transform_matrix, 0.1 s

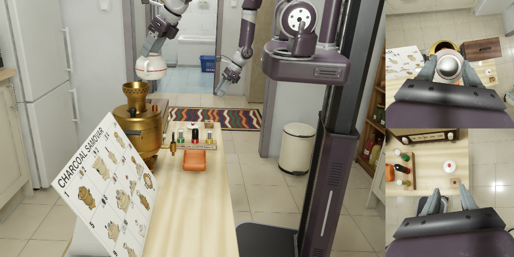R 343 -258 185, 47 17 -87, 35 -94 0, 46. L 512 203 440, 54 -7 -84, -12 -99 1, 61. Base. Camera 122 1208 608, 21 -90 -38, -97 -24 2
right matrix: 0.814 0.346 0.467 0.343 0.301 -0.938 0.171 -0.258 0.497 0.002 -0.868 0.185; gripper: 0.046
left matrix: 0.834 -0.121 0.538 0.512 -0.096 -0.993 -0.074 0.203 0.543 0.010 -0.839 0.440; gripper: 0.061
base: 0.000 0.000 0.000

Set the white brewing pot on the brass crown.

left matrix: 0.834 -0.060 0.548 0.520 -0.045 -0.998 -0.041 0.212 0.550 0.010 -0.835 0.426; gripper: 0.051
